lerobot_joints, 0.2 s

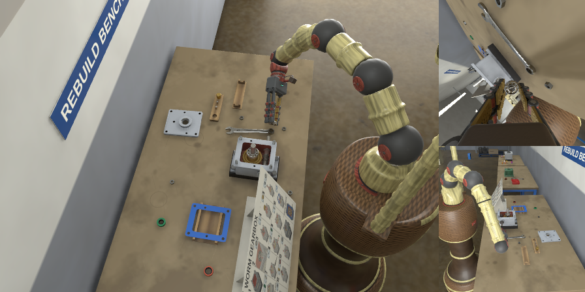R joints 30 57 26 65 33 95 -36, 508 -102 79, -38 85 -37, -42 -51 -75, 33. Torso joints 326. Base. Camera 112 830 1465, 32 -43 -85, -84 -55 -4
{"j1.pos": 30.2, "j2.pos": 56.8, "j3.pos": 26.4, "j4.pos": 65.0, "j5.pos": 33.2, "j6.pos": 94.6, "j7.pos": -36.1, "grip.pos": 25, "t1.pos": 325.6, "forward.pos": 0.0, "left.pos": 0.0, "turn_left.pos": 0.0}

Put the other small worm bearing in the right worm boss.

{"j1.pos": 29.1, "j2.pos": 65.9, "j3.pos": 23.6, "j4.pos": 61.9, "j5.pos": 39.2, "j6.pos": 106.2, "j7.pos": -14.4, "grip.pos": 0, "t1.pos": 325.6, "forward.pos": 0.1, "left.pos": 0.0, "turn_left.pos": 0.0}
